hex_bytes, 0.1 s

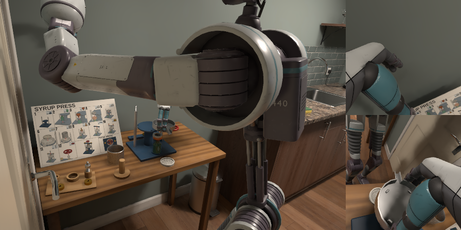R -5 506 1148, 0 100 0, -9 0 -100, 119, tips 22 -14 152, 30 128 154, 5 125 154. L -467 87 1133, 0 100 -1, 56 -1 -83, 119, tips 21 14 152, 30 -130 154, 6 -130 154. Base. Camera 705, 3 37 93, 100 -8 0

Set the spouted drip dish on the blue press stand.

7237458317FA80278C1DE800800800800800800800800800800800800800800800000800800800800800800800800800800800800
